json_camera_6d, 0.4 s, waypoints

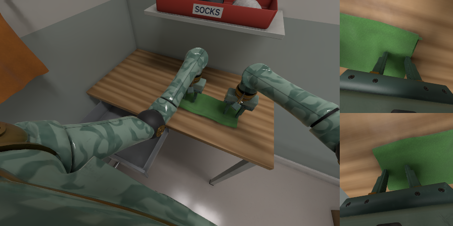R 279 1 588, 1 58 81, -90 -34 26, 42. L 95 -75 643, 0 58 81, -90 -35 25, 43. Base. Head 26 54. Camera 1300, 0 -58 -81
{"right": {"position": [0.279, 0.001, 0.588], "rotation": [-0.429, 0.736, -0.524, -0.903, -0.345, 0.255], "gripper": 0.042}, "left": {"position": [0.095, -0.075, 0.643], "rotation": [-0.435, 0.731, -0.525, -0.900, -0.353, 0.254], "gripper": 0.043}, "base": [0.000, 0.000, 0.000], "head": [0.450, 0.949]}

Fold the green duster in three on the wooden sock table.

{"right": {"position": [0.278, 0.006, 0.593], "rotation": [-0.428, 0.736, -0.524, -0.904, -0.344, 0.255], "gripper": 0.042}, "left": {"position": [0.096, -0.072, 0.648], "rotation": [-0.435, 0.732, -0.525, -0.901, -0.353, 0.254], "gripper": 0.043}, "base": [0.000, 0.000, 0.000], "head": [0.451, 0.949]}
